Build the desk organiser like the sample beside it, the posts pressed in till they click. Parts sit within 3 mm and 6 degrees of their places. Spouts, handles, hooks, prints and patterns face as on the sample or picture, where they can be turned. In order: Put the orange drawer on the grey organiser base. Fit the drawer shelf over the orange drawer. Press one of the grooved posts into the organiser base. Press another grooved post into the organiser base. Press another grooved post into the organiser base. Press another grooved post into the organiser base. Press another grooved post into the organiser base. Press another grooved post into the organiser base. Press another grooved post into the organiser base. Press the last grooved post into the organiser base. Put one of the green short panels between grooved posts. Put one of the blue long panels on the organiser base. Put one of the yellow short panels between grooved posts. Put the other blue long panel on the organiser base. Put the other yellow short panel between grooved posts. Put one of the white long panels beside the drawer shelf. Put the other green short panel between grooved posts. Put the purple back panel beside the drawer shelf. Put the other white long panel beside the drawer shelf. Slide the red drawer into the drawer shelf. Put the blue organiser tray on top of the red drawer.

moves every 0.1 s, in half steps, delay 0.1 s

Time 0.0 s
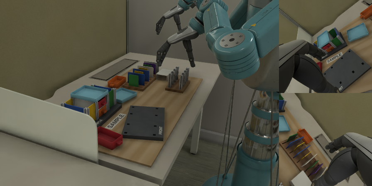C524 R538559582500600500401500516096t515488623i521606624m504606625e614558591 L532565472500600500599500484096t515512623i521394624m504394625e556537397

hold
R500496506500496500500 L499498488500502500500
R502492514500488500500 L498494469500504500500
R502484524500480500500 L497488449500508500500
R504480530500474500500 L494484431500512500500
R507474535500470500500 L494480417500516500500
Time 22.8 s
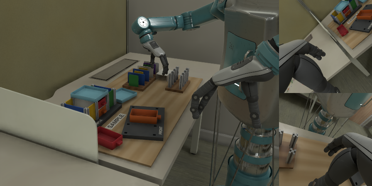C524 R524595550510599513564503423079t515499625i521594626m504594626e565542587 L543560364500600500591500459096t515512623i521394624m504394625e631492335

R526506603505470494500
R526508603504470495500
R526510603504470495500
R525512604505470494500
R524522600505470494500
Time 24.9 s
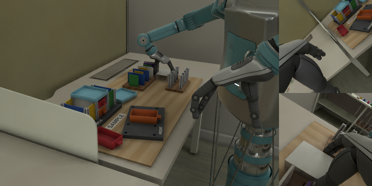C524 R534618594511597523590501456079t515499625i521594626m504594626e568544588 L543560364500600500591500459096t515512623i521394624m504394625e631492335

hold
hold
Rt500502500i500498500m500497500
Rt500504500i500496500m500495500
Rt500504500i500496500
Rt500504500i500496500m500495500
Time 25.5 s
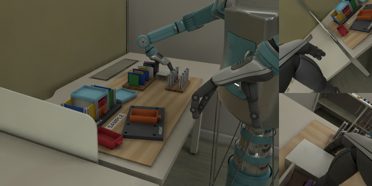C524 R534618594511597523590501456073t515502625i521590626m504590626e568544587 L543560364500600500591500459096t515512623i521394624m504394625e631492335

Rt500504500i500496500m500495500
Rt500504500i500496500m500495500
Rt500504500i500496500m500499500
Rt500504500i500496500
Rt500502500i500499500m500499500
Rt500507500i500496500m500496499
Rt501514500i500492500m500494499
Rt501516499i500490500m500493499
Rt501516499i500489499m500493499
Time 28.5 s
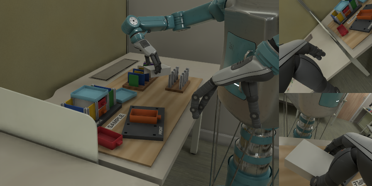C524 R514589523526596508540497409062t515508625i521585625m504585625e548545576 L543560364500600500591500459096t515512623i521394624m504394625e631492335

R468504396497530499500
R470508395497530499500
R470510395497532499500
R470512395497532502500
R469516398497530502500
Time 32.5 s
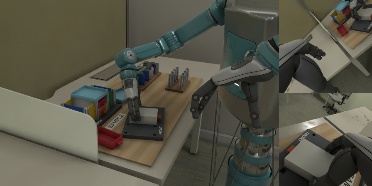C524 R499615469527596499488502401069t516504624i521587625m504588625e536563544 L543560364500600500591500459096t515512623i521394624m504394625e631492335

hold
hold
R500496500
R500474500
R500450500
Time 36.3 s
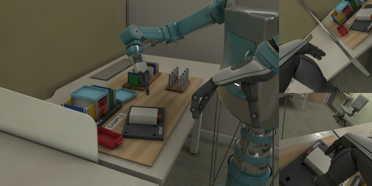C524 R508595488520598502513499401032t515516625i516583626m506544574e542554564 L543560364500600500591500459096t515512623i521394624m504394625e631492335

R538500578496470505500t500508500i500488500
R538500578496470505500t500507500i500488500
R538500578496470505500t500502499i500495499
R538500578496470505500t500499500i499498500
R538502581496470505500t500500499i500497500
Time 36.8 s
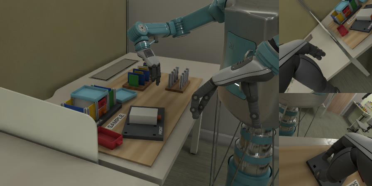C524 R517595507514599502537497407015t515526624i516569626m506544574e550550574 L543560364500600500591500459096t515512623i521394624m504394625e631492335

R538502581495472503500t500507499i500491499m500500499
R537502579495472503500t500501500i500497499m500500501
R538502578495470503500t500501500i500497499m501500500
R538502578493470504500t500499501i500503501m500500501
R538502581493470504500
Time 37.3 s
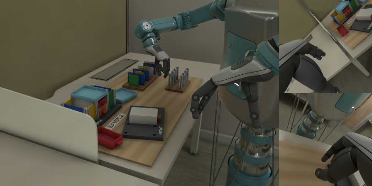C524 R527596528509600501560495420011t515528624i516564625m506543574e561542585 L543560364500600500591500459096t515512623i521394624m504394625e631492335

R538504581494470502500
R536506577494470502500
R530508566494474502500
R525508555497478502500
R520508540498484501500
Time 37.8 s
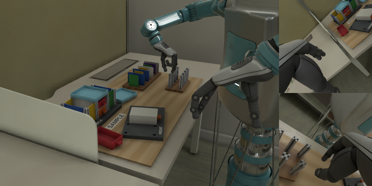C524 R536597548507600496579492439012t515528624i516566626m506543575e571532592 L543560364500600500591500459096t515512623i521394624m504394625e631492335

R512508525498490501500
R505506511
R501504504
hold
hold
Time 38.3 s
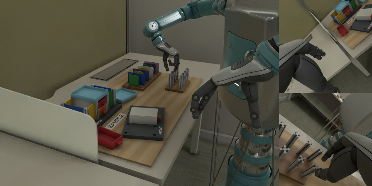C524 R539599554506600495584492446012t515528624i516566626m506543575e573529593 L543560364500600500591500459096t515512623i521394624m504394625e631492335

R500508500502502499500
R498518501
R498526501502502499500
R500528500
R502526499
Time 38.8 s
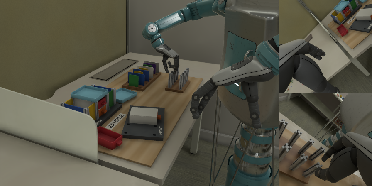C524 R539603554507600496583492445012t515528624i516566626m506543575e572532592 L543560364500600500591500459096t515512623i521394624m504394625e631492335

R500520500
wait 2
R500500500
hold
Rt500504500i500496500
Rt500506500i500494500
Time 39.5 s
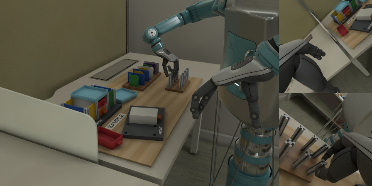C524 R539606554507600496583492445012t515528624i516566626m506543575e572533592 L543560364500600500591500459096t515512623i521394624m504394625e631492335

Ri500493500
Rt500505500i500493500
Rt500505500i501493500
Rt501512496i502487495m500500498
Rt503525489i505475488m500500497
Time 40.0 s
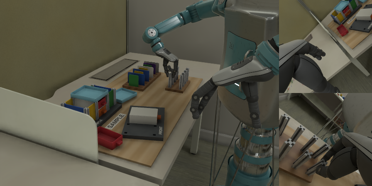C524 R539606555507600496583492445003t515533625i516559627m506543575e572533592 L543560364500600500591500459096t515512623i521394624m504394625e631492335

Rt505535482i507467480m500500497
Rt504534483i507468482m500500497
Rt504535483i507467482m500500497
Rm500500497
Rt504534483m500500497
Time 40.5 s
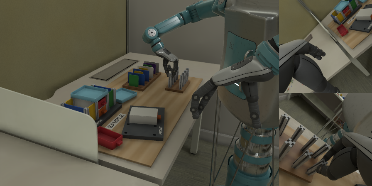C524 R539606555507600496583492445000t515535624i516557625m506544570e572533592 L543560364500600500591500459096t515512623i521394624m504394625e631492335

hold
R500496500m500500497
R500480500
R498462497i507466481m500500497
R492446484499506498500
R484438465499512498500m500500497
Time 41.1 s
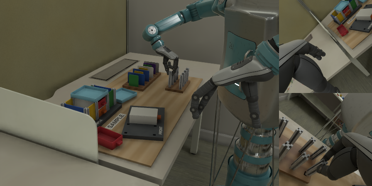C524 R539602554507600496583492445000t515535624i516558626m506544566e573531593 L543560364500600500591500459096t515512623i521394624m504394625e631492335

R472444441500518500500
R463458421500522500500
R457470411499526498500e459534479
R456478407499528498500
R455484405498528501500
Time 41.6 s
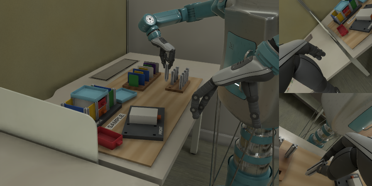C524 R530589536507600495571492430000t515535624i516558626m506544563e564537589 L543560364500600500591500459096t515512623i521394624m504394625e631492335

R455488405498528501500
R455492405498530501500
R455496405498530501500
R456496407498530501500
R456498407498528501500
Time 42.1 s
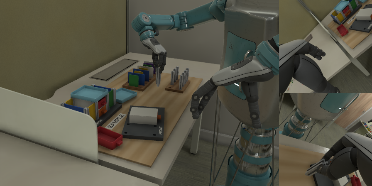C524 R518586510505600493550491414000t515535624i516558626m506544563e552547578 L543560364500600500591500459096t515512623i521394624m504394625e631492335

R455500405500528500500
R455500405498530501500e454518447
R455502405498530501500
R456504407498528501500t506533483m500501500
R455506405498528501500
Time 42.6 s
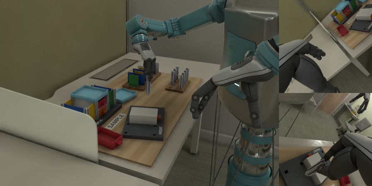C524 R507586488503600492529491405000t515535624i516558626m506544563e542551566 L543560364500600500591500459096t515512623i521394624m504394625e631492335

R455508405498530501500
R456512407498530501500
R456516407499528503500
R457524408499528503500
R458532413498526501500
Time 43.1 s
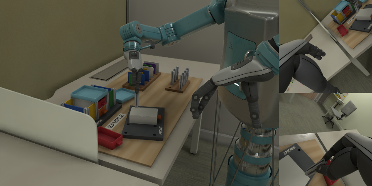C524 R494589460500600491501491400001t516536624i516558626m506545563e531556543 L543560364500600500591500459096t515512623i521394624m504394625e631492335

R464540430498522501500
R475544449501516502500
R486542473501510502500
R495532489
R499518498
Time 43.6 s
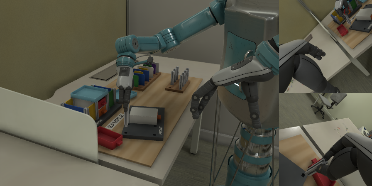C524 R488598446499600491486491401001t516536624i516558626m506545563e530559532 L543560364500600500591500459096t515512623i521394624m504394625e631492335

R500508500
hold
hold
R501504502498500501500
R502510503
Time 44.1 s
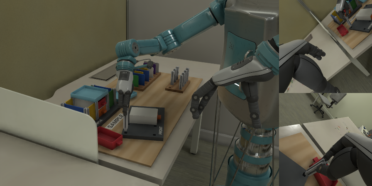C524 R488601445498600491486490401001t516536624i516558626m506545563e531560532 L543560364500600500591500459096t515512623i521394624m504394625e631492335

R501510502497500499500
R498508501
R498510501
R500512500
hold
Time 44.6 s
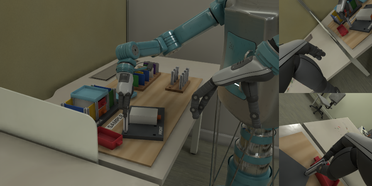C524 R488603446499599489486489402001t516536624i516558626m506545563e532561532 L543560364500600500591500459096t515512623i521394624m504394625e631492335

hold
hold
R500504500
R500508500
R500512500
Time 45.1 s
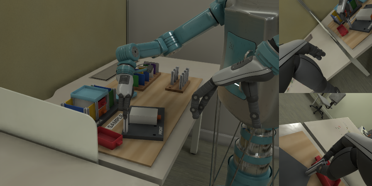C524 R488605446498599489486489402001t516536624i516558626m506545563e532562532 L543560364500600500591500459096t515512623i521394624m504394625e631492335

R500512500
R500512500
R501514502
R501520502
R501524502
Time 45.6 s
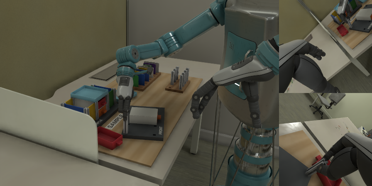C524 R487606445498599488486488402000t516536623i516558626m506545563e532562531 L543560364500600500591500459096t515512623i521394624m504394625e631492335

R502528503
R501532504t504533484
R502534503
R497502499500500500500
hold
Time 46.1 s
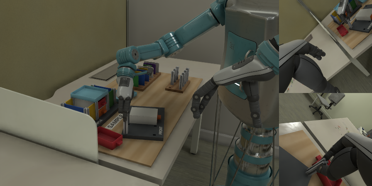C524 R487606445498599488486488402001t515536623i516558626m506545563e533563531 L544560364500600500591500459096t515512623i521394624m504394625e631492335

hold
hold
hold
hold
R500500500
hold
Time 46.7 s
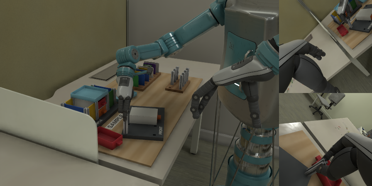C524 R487606445498599488486488402001t516535624i516557625m506545563e532563531 L543560364500600500591500459096t515512623i521394624m504394625e631492335

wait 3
Rt502520493i503480492
Rt500502500i500498500
Rt500499500i500501500
R497502499t500499500i500501500
Rt500499499i500501499
Rt500498499i500502499
Rt500494500i500507500m500500502
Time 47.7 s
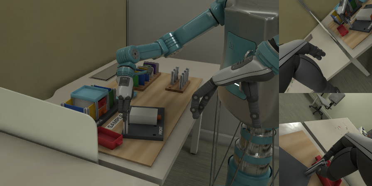C524 R487606445498599488486488402005t516532624i516560626m506545563e532563531 L543560364500600500591500459096t515512623i521394624m504394625e631492335

Rt500493501i500508500m500501504
Rt500496501i500505500m500499505
Rt500499500m500499508
R500492500t500501500i500499500
R500476500m500500505
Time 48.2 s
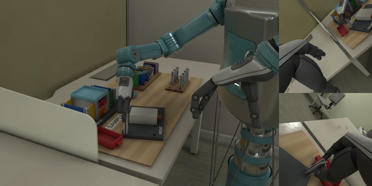C524 R487606445498599488486488402014t515527624i516567625m506544570e532563531 L543560364500600500591500459096t515512623i521394624m504394625e631492335

R503460508500498500500i499499500
R514448524501490502500
R528448544501482502500m500500501
R542458566501474504500
R552474581501466504500
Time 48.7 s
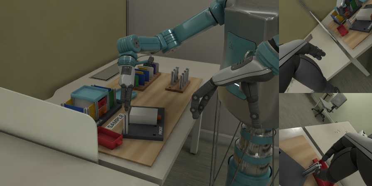C524 R490596450497599488493488401013t515527624i515566625m507544574e531559537 L543560364500600500591500459096t515512623i521394624m504394625e631492335

R555484588501464504500
R555488588501464504500
R555492588501462504500
R556494590501462504500
R556496590499464506500
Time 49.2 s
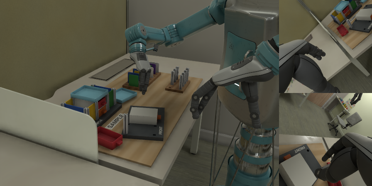C524 R505590474495599487528489405013t515527624i515566625m507544574e541556560 L543560364500600500591500459096t515512623i521394624m504394625e631492335

R556498590499464506500
R556500590499462506500
R555502588498462504500
R555502588498464504500
R556502590498464504500
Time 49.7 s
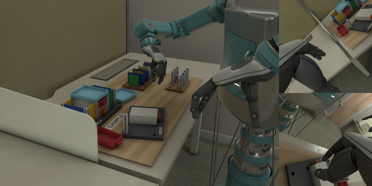C524 R518590495494599484555490417013t515527624i515566625m507544574e551552574 L543560364500600500591500459096t515512623i521394624m504394625e631492335

R556502590498462504500
R553504589498462504500e550450548
R553506589497464502500
R555506588497464502500
R555508588495464503500
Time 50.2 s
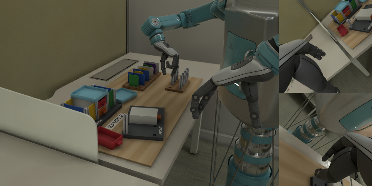C524 R533590519496598479579491440013t515527624i515566625m507544574e564540588 L543560364500600500591500459096t515512623i521394624m504394625e631492335

R553510589495464503500
R553514589495464503500
R551518582497466502500
R542522568497472502500
R529524550498478501500
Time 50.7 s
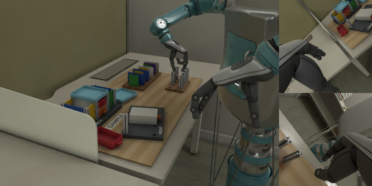C524 R549594543501597474595491471013t515527624i515566625m507544574e578521595 L543560364500600500591500459096t515512623i521394624m504394625e631492335

R519524531498486501500
R510520515
hold
hold
hold
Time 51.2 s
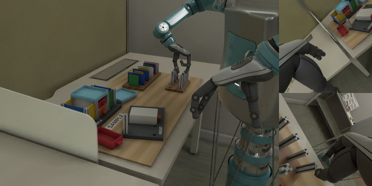C524 R552598549502596473597492479013t515527624i515566625m507544574e578520595 L543560364500600500591500459096t515512623i521394624m504394625e631492335

hold
R500510500500498500500
R500518500
R501522497
R499520498
R500520500
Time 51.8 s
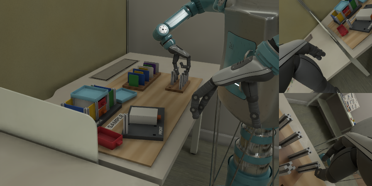C524 R552601549502596473598492480013t515527624i515566625m507544574e578522595 L543560364500600500591500459096t515512623i521394624m504394625e631492335

R500520500
R500516500
R500512500
hold
hold
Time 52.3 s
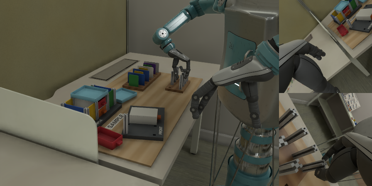C524 R552606549502596473598492480013t515527624i515566625m507544574e577525595 L543560364500600500591500459096t515512623i521394624m504394625e631492335

hold
Rt500505500i501495500
hold
Ri500495500
Rt499504500i500495500
Rt499504500i500495500
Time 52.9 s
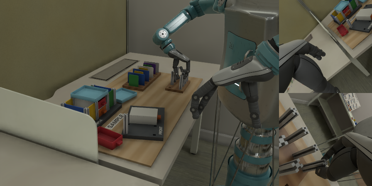C524 R552606549502596473598492480006t516532624i516561625m507544574e577525595 L543560364500600500591500459096t515512623i521394624m504394625e631492335

Rt500502500
Rt501512496i502488495m500500499
Rt503525490i505476489m500500497
Rt505535483i507468482
Rm500500497
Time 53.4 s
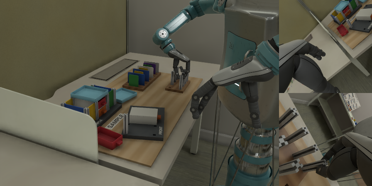C524 R552606549502596473598492480002t515534624i516558625m507544573e577525595 L543560364500600500591500459096t515512623i521394624m504394625e631492335

Ri507468482m500500497
Rm500500497
Rm500500497
hold
Rm500500497
R500490500
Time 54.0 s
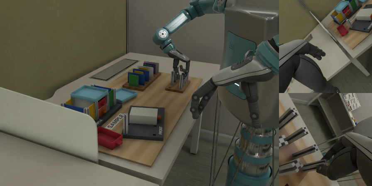C524 R552606549502596473598492480001t516535624i516558625m507544567e577525595 L543560364500600500591500459096t515512623i521394624m504394625e631492335

R500470500
R496450491m500500497
R489438473t504530486i506470485
R482440449500498500500t503523490i505477489m500500497
R473450424t502517494i503483493m500501498
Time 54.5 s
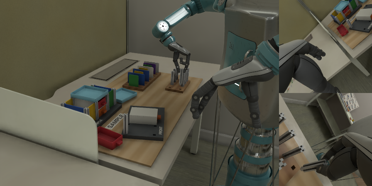C524 R551595545502596473598492480001t516535624i516558625m507544564e578522595 L543560364500600500591500459096t515512623i521394624m504394625e631492335

R466464407499498498500t502520492i504479491
R461476400499498498500t503524490i505476489e433590461
R460484399t503526489i505475488
R462488398500496500500t502519493i503481492
R462492398t502515495i503484494
